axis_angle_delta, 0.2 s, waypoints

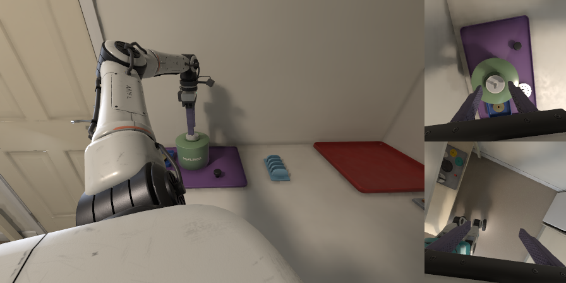R 372 -334 401, 0 0 -100, 0 -100 0, 128. L 204 766 186, 0 0 -100, -27 -96 0, 68. Base. Head 73 30. Camera 96 86 514, 25 83 -50, 96 -28 0

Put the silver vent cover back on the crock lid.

right position: 0.0 0.0 0.0
left position: -1.9 -1.2 1.7; gripper: 4.6
base: 0.0 0.0 0.0
